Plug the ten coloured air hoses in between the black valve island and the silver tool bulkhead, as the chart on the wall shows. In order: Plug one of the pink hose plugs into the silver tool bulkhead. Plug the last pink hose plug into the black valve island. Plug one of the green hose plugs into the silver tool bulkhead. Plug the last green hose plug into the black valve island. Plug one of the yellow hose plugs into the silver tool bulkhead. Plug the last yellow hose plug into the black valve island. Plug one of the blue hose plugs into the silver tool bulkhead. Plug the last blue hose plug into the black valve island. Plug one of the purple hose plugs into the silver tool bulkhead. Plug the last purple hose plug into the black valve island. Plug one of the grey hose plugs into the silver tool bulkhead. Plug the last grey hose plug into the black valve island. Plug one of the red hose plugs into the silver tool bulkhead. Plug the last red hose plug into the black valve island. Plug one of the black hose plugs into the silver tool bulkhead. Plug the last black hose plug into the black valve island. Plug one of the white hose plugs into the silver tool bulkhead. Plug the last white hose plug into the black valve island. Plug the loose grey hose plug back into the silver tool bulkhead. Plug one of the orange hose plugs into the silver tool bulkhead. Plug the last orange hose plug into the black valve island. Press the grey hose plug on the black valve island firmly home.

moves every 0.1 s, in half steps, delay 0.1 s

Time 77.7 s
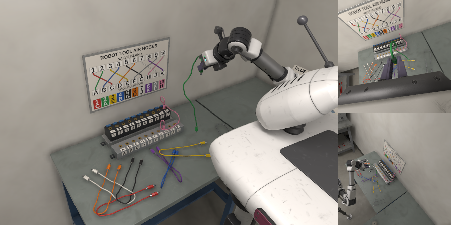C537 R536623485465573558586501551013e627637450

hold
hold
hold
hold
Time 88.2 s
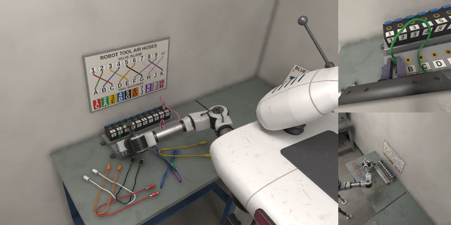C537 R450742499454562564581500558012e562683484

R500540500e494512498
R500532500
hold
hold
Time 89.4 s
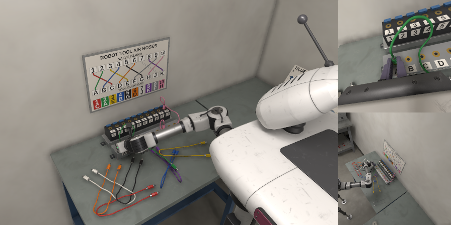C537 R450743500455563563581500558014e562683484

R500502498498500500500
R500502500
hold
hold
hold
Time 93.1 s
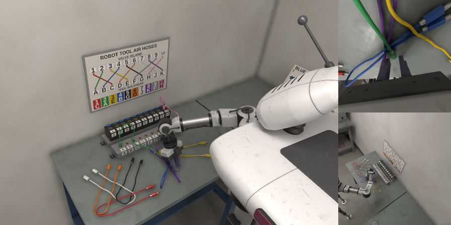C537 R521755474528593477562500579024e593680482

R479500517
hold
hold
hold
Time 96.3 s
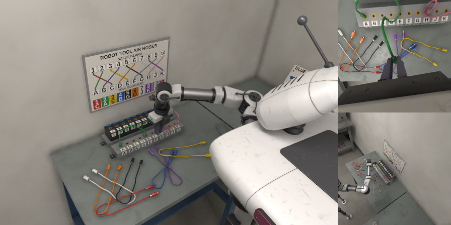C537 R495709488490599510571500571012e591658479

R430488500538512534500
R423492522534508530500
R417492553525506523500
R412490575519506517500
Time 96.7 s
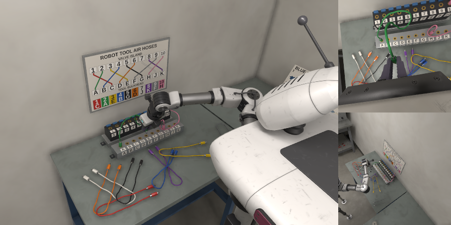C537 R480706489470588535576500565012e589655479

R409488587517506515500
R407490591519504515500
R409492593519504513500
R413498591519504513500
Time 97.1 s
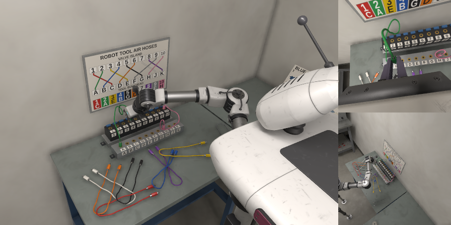C537 R460704507462580547578500563012e575657481

R423518585519506515500
R434540576519506515500
R455560559517504511500
R472572540513504509500
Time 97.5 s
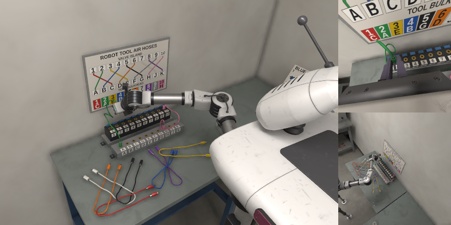C537 R444709524457569558580501560012e561664482

R487572521508502506500
R495566510
R498550504502500502500
R500534502
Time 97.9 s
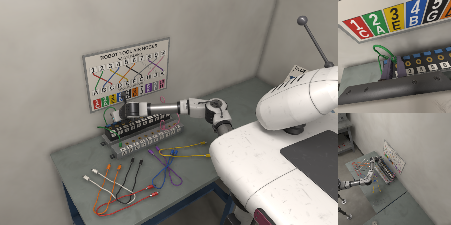C537 R441723528455565561581501559012e558673483

R500518500
hold
R500502500
hold
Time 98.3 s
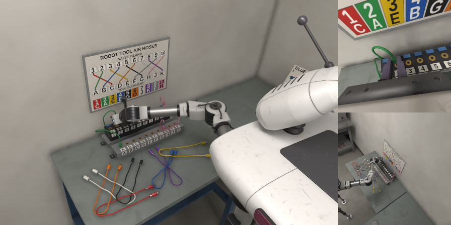C537 R441726528455564562581501559012e558676483

hold
hold
hold
hold
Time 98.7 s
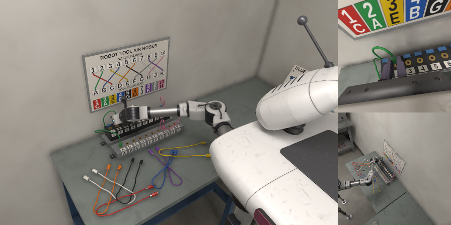C537 R441726528455564562581501559012e558676483

hold
hold
R502508500506500502500
R502516498508500504500
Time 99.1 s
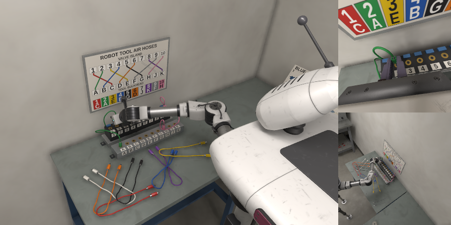C537 R441726528455564562581501559012e558676483

R502522498
R500522500502500502500
R500524500
R500524500
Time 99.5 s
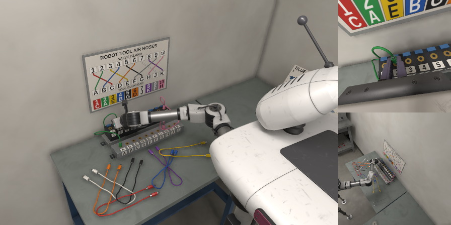C537 R442731528454561564581500559012e558679484

R500516500
hold
hold
hold
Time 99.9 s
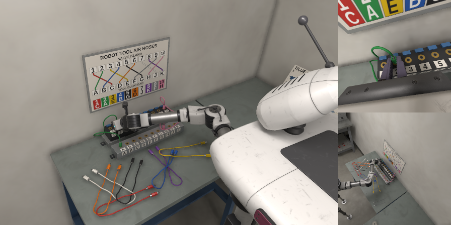C537 R442732528453560565581500559012e558681484

R500518500
R500528500
R500536500
R500542500
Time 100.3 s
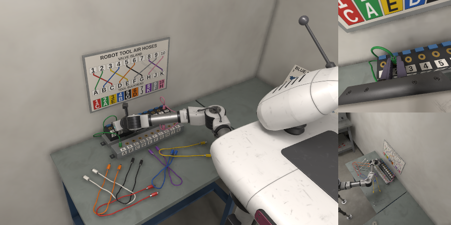C537 R442733527453559565581500558012e558682484

hold
R500534500
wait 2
R500514500
R500500500
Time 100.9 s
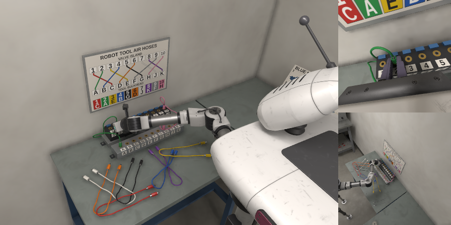C537 R442734528452558566581500559012e558683484

R500496500
Re496482498
hold
hold
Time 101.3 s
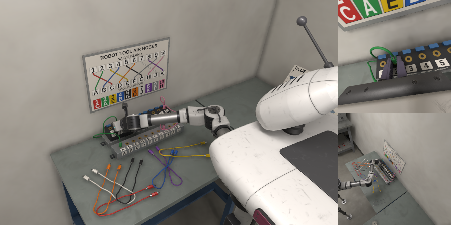C537 R442734528454561564581500559012e558681484

R500498498500500500510
R500500498500500500508
hold
hold
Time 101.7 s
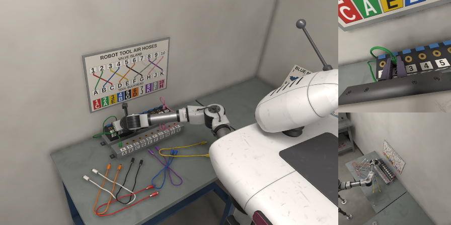C537 R442734528454561564581500559012e558680483

hold
hold
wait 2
R500496502
R498492504
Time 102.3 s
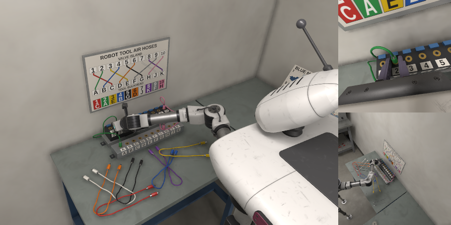C537 R442734527454561564581500559020e558680483

R498488504
R496490502e496488500
R498494502
hold
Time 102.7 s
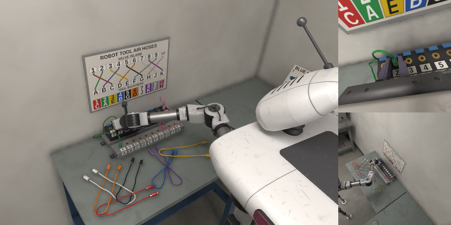C537 R441732528454561564581500559020e557679483

hold
hold
R500498500500500500480
hold
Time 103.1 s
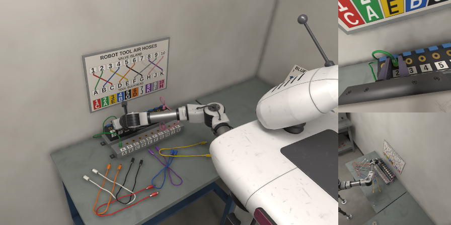C537 R441732528454561564581500559020e557678483

hold
hold
hold
hold
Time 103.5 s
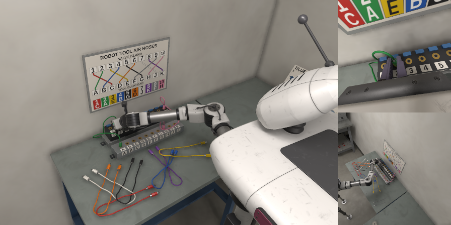C537 R441732528454561564581500559012e557678483

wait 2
R500508500
R500518500
R500524500
R500530500
hold
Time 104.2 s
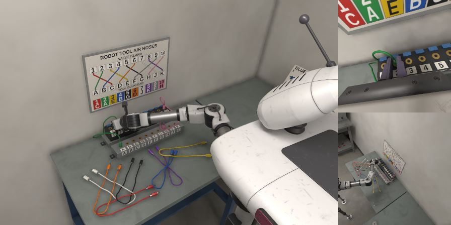C537 R441732528453560565581500559012e557679483

hold
R500514500
R500500500
R500496500
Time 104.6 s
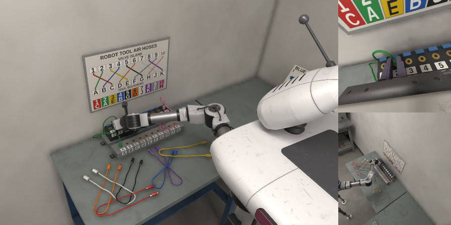C537 R441732528453560565581500559012e557679484

hold
hold
R500498498500500500512
R500500498
hold
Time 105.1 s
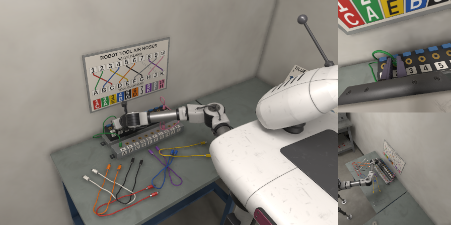C537 R441732528454561564581500559012e557679483

hold
hold
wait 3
R511484487
R524464473498498498500
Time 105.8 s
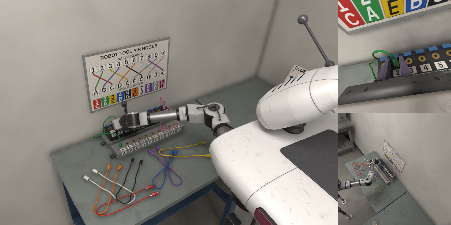C537 R441732528454561564581500559024e557679483

R546440457494494496500e554448501
R563428448488490493500e570430496
R579424445483484487500e584424489
R589432449479480483500e591434485
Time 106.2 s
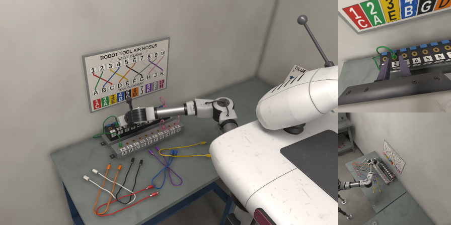C537 R450721520453565560579501562024e567669484

R604458458477476479500
R614488465477474475500
R623516475476472471500
R629530479474470471500
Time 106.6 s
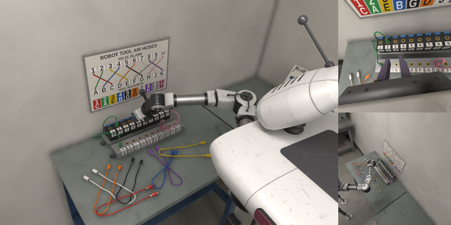C537 R471712511455579542568500573024e588659480

R633538480474470469500
R633538480478470467500
R631540481480468467500
R631542481480470467500
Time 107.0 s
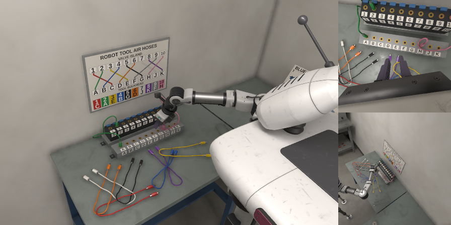C537 R498718508467592520551500586024e605660475

R631544481482470465500
R631546481486470465500
R629548481488470465500
R629550481490472465500
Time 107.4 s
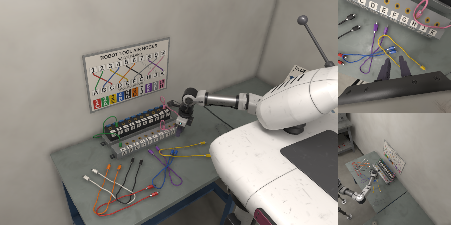C537 R525727504488599504531500595024e617661470

R625548481492472464500
R617544483494474466500
R593534487494480472500
R566524490497486480500
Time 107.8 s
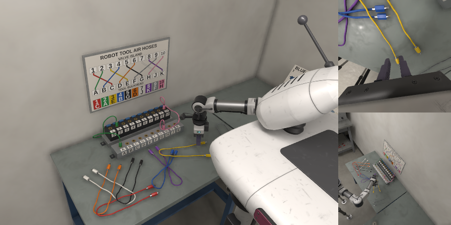C537 R551737501511599499511500599024e624659464

R534512496499492490500e508502494
R514504499500496496500
hold
R498500500
